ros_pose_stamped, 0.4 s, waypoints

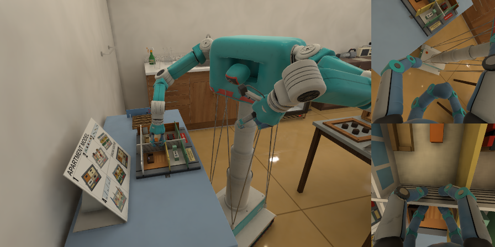R 472 -243 71, 10 -5 -99, -28 96 -7, 28, tips 0 -21 123, 21 0 123, 0 21 123, -20 0 123. L 462 302 396, -22 -61 -76, -25 -72 65, 72, tips 0 102 102, 33 0 123, 0 17 79, -33 0 123. Base. Camera 965 589 681, -57 -68 -46, -76 66 -2
right_pose: {position: {x: 0.4721, y: -0.2429, z: 0.0714}, orientation: {x: -0.144, y: 0.988, z: -0.031, w: 0.044}}
right_gripper: {position: 0.0281}
right_thumb: {thumb_x: 0.0000, thumb_y: -0.0208, thumb_z: 0.1227}
right_index: {index_x: 0.0208, index_y: 0.0000, index_z: 0.1231}
right_middle: {middle_x: 0.0000, middle_y: 0.0207, middle_z: 0.1228}
right_ring: {ring_x: -0.0205, ring_y: 0.0000, ring_z: 0.1229}
left_pose: {position: {x: 0.4623, y: 0.3020, z: 0.3955}, orientation: {x: 0.925, y: -0.157, z: -0.064, w: 0.340}}
left_gripper: {position: 0.0718}
left_thumb: {thumb_x: 0.0000, thumb_y: 0.1024, thumb_z: 0.1020}
left_index: {index_x: 0.0334, index_y: 0.0000, index_z: 0.1230}
left_middle: {middle_x: 0.0000, middle_y: 0.0173, middle_z: 0.0792}
left_ring: {ring_x: -0.0332, ring_y: 0.0000, ring_z: 0.1233}
base: {forward: 0.0000, left: 0.0000, turn_left: 0.000}

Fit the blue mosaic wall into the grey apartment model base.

right_pose: {position: {x: 0.4685, y: -0.2522, z: 0.0972}, orientation: {x: -0.144, y: 0.988, z: -0.033, w: 0.047}}
right_gripper: {position: 0.0285}
right_thumb: {thumb_x: 0.0000, thumb_y: -0.0211, thumb_z: 0.1225}
right_index: {index_x: 0.0210, index_y: 0.0000, index_z: 0.1230}
right_middle: {middle_x: 0.0000, middle_y: 0.0216, middle_z: 0.1228}
right_ring: {ring_x: -0.0214, ring_y: 0.0000, ring_z: 0.1229}
left_pose: {position: {x: 0.4621, y: 0.3020, z: 0.3956}, orientation: {x: 0.925, y: -0.157, z: -0.064, w: 0.340}}
left_gripper: {position: 0.0717}
left_thumb: {thumb_x: 0.0000, thumb_y: 0.1023, thumb_z: 0.1021}
left_index: {index_x: 0.0333, index_y: 0.0000, index_z: 0.1230}
left_middle: {middle_x: 0.0000, middle_y: 0.0171, middle_z: 0.0793}
left_ring: {ring_x: -0.0333, ring_y: 0.0000, ring_z: 0.1234}
